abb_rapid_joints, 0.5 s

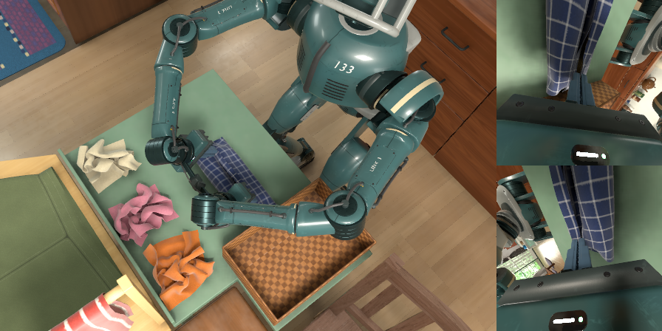R joints 90 11 -101 63 -54 106 -37, 426 -52 51, -65 0 -76, 76 -1 -65, 1. L joints 92 21 -105 69 127 -106 -42, 426 124 49, -65 0 -76, -76 -1 65, 2. Torso joints 248. Base. Camera 734 437 1212, -28 -31 -91, -79 61 4
T_ROB_R: MoveAbsJ [89.8,11.2,-100.7,62.5,-53.7,105.8,-36.9], vmax, fine, tool0;
T_ROB_R: g_MoveTo 1.3;
T_ROB_L: MoveAbsJ [92.3,21.4,-104.9,69.3,126.6,-105.8,-41.8], vmax, fine, tool0;
T_ROB_L: g_MoveTo 1.6;
Set_torso [247.6];
Set_base [0.0,0.0,0.0];

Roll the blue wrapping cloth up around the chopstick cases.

T_ROB_R: MoveAbsJ [89.6,11.1,-100.7,62.4,-53.9,105.7,-37.1], vmax, fine, tool0;
T_ROB_R: g_MoveTo 0.0;
T_ROB_L: MoveAbsJ [92.0,21.3,-105.0,69.0,126.4,-105.7,-42.0], vmax, fine, tool0;
T_ROB_L: g_MoveTo 0.0;
